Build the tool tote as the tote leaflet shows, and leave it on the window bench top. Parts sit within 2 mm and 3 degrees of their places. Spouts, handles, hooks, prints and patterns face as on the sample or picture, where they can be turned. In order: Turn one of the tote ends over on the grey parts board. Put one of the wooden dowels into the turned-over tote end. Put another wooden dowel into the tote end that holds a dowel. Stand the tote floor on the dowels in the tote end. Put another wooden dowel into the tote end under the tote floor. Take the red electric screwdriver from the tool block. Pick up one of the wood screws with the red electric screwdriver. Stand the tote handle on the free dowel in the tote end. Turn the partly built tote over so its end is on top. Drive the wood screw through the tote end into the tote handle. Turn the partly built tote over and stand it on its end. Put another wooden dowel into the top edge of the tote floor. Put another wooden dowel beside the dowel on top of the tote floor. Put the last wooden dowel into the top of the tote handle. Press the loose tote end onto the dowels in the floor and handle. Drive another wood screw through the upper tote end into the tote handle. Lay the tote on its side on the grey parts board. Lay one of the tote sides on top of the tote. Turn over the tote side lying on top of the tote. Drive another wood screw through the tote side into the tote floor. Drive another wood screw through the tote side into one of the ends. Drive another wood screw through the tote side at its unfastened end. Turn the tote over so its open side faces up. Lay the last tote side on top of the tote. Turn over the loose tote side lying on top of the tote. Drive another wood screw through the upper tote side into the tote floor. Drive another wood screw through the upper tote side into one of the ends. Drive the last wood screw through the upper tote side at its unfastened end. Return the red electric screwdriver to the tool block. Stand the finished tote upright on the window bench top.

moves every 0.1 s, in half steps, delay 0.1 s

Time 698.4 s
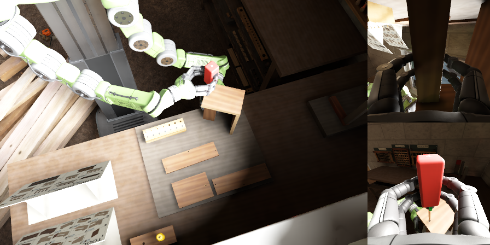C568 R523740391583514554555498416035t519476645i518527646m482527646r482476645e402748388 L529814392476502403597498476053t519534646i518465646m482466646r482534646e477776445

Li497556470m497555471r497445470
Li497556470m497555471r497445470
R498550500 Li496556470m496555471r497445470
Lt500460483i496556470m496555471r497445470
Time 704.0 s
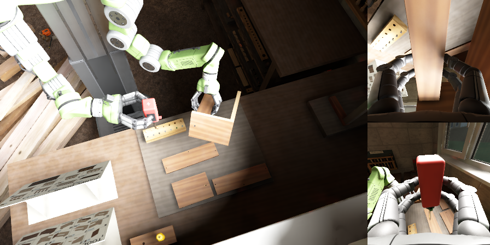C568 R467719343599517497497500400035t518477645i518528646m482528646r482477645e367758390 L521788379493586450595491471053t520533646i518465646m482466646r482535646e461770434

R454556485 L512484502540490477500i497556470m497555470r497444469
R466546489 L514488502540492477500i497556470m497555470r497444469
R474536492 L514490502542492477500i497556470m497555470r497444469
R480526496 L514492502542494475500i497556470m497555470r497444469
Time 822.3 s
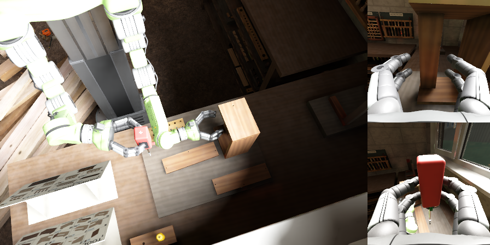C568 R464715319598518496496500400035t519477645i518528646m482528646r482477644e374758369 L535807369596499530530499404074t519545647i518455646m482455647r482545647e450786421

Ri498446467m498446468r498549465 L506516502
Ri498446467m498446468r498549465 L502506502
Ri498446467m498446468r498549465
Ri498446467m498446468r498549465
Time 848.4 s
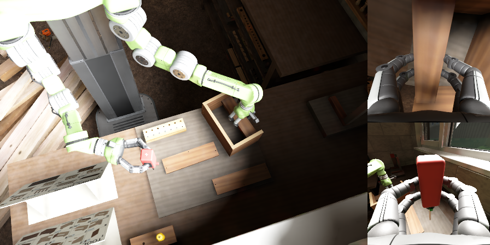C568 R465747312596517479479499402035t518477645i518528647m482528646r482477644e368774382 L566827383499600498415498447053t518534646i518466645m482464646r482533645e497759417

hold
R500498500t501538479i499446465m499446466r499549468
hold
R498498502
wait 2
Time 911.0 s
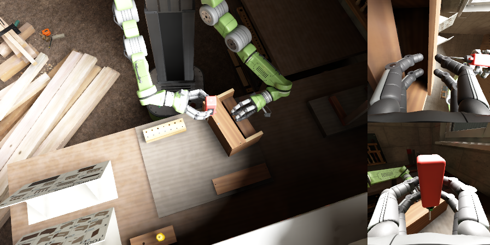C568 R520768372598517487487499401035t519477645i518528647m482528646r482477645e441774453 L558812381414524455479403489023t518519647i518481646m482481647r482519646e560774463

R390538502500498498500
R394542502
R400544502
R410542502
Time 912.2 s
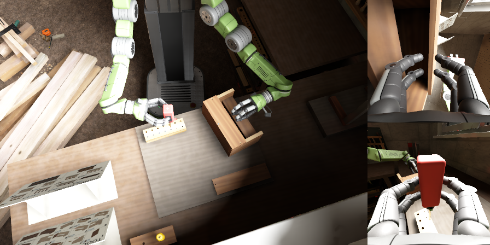C568 R478787373598517487487499401035t519477645i518528647m482528646r482477645e425780458 L558812381414524455479403489023t518519647i518481646m482481647r482519646e561774463

hold
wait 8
L496496506
L494494508
hold
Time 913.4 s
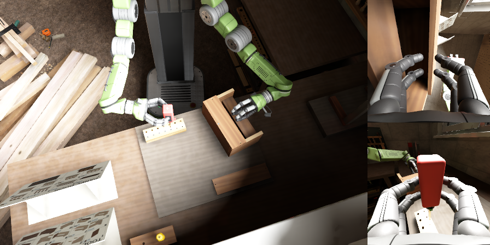C568 R478787373598517487487499401035t519477645i518528647m482528646r482477645e425780458 L558812381414524455479403489023t518519647i518481646m482481647r482519646e561774463

hold
hold
R498502502
R498508502
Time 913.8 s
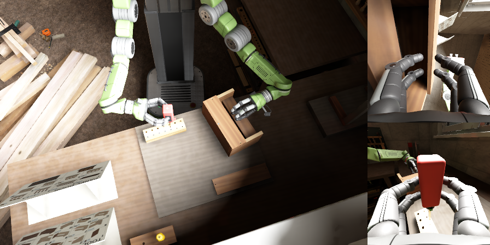C568 R478787373598517487487499401035t519477645i518528647m482528646r482477645e425780458 L558812382414524455479403489023t518519647i518481646m482481647r482519646e560774464

R498514504
R498520504
R498520504
R498516504
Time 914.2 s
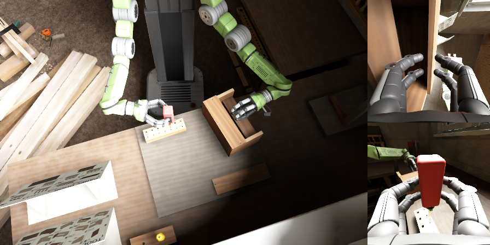C568 R478791373598517487487499401035t519477645i518528647m482528646r482477645e425781458 L558812382414524455479403489023t518519647i518481646m482481647r482519646e560774464

R498512502
R498512502
R498510502
R498510504
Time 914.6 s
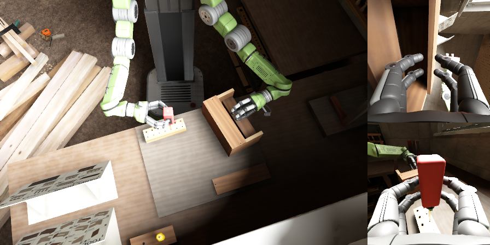C568 R478794373598516487487499401035t519477645i518528647m482528646r482477645e425782458 L558812382414524455479403489023t518519647i518481646m482481647r482519646e560774464

R498510504
R498512504
hold
hold
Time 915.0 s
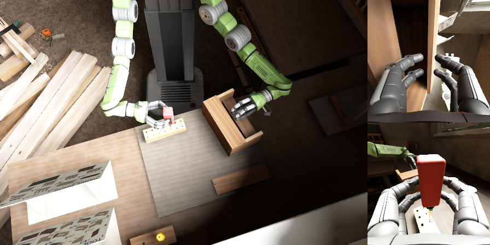C568 R478794373598516487487498401035t519477645i518528647m482528646r482477645e425782458 L558812382414524455479403489023t518519647i518481646m482481647r482519646e560774464

hold
hold
hold
hold
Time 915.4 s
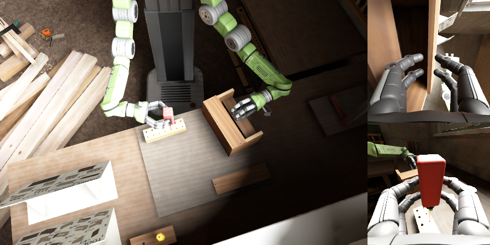C568 R478794373598516487487498401035t519477645i518528647m482528646r482477645e425782458 L558812382414524455479403489023t518519647i518481646m482481647r482519646e560774463

hold
hold
hold
hold
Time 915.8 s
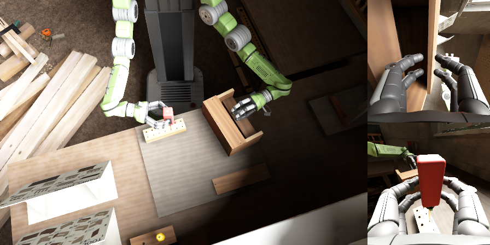C568 R478794373598516487487498401035t519477645i518528647m482528646r482477645e425782458 L558812382414524455479403489023t518519647i518481646m482481647r482519646e560774463

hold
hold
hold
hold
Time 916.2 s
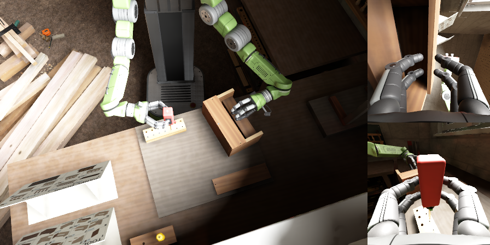C568 R478794373598516487487498401035t519477645i518528647m482528646r482477645e425782458 L558812382414524455479403489023t518519647i518481646m482481647r482519646e560774463

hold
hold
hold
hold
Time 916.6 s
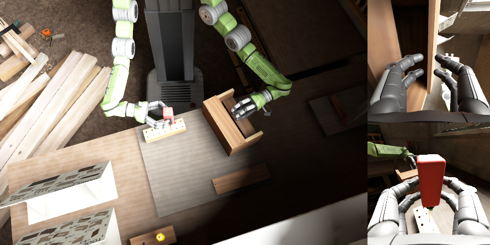C568 R478794373598516487487498401035t519477645i518528647m482528646r482477645e425782458 L558812382414524455479403489023t518519647i518481646m482481647r482519646e560774463

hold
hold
Ri499446466m499446466r499549467
hold
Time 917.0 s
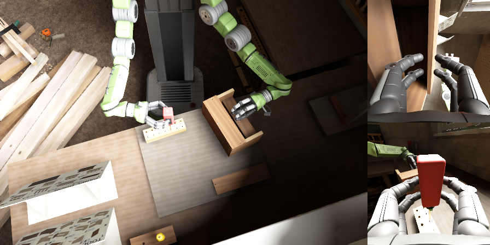C568 R478794373598516487487498401035t519477645i518528647m482528646r482477645e425782458 L558812382414524455479403489023t518519647i518481646m482481647r482519646e560774464

hold
R500508504502498500500
hold
hold
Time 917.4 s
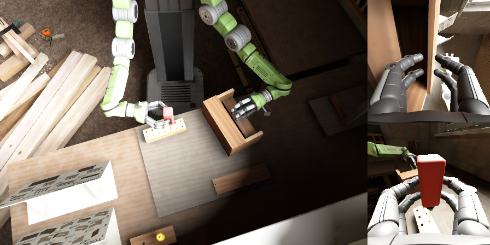C568 R478794373598516488488498401035t519477645i518528647m482528646r482477645e425782457 L558812382414524455479403489023t518519647i518481646m482481647r482519646e560774464

hold
hold
hold
hold
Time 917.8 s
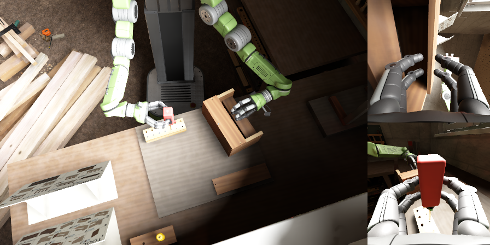C568 R478794373598516488488498401035t519477645i518528647m482528646r482477645e425782457 L558812382414524455479403489023t518519647i518481646m482481647r482519646e560774464

hold
R498502502
R498492502
R498476504
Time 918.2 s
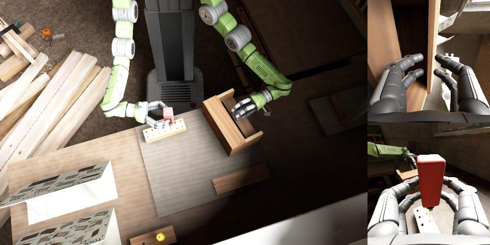C568 R478794373598516488488499401035t519477645i518528647m482528646r482477645e425782457 L558812382414524455479403489023t518519647i518481646m482481647r482519646e560774464

R498458504
R498450504
R500448504
R508446500
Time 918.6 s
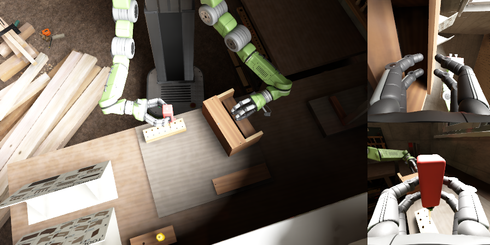C568 R478786373598516488488499401035t519477645i518528647m482528646r482477645e425781458 L558812382414524455479403489023t518519647i518481646m482481647r482519646e560774464

R520448496
R544452491
R570454485
R592454482500502500500
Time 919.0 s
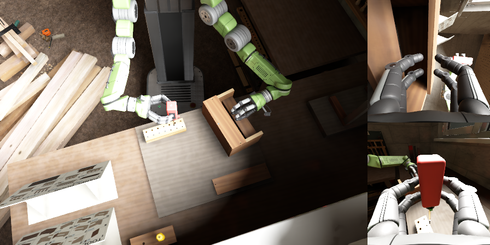C568 R485776371598516488488499401035t519477645i518528647m482528646r482477645e426778456 L558812382414524455479403489023t518519647i518481646m482481647r482519646e560774464

R602454478500504500500 L500498504
R606452476500508498500t500537479i499446466m499446466r499549466
R604450476500514498500i499446466m499446466r499549466
R602450474500520500500i499446466m499446466r499549466
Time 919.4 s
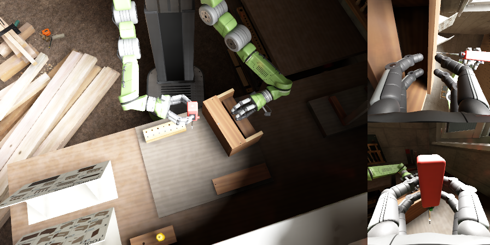C568 R507767366597516485485500401035t519477645i518528647m482528646r482477645e434774451 L558812382414524455479403489023t518519647i518481646m482481647r482519646e560774464

R603452472500522500500i499446466m499446466r499549466
R605460470498524498500i499446466m499446466r499549466
R607468468498526498500i499446466m499446466r499549466
R607480468500526500500i499446466m499446466r499549466
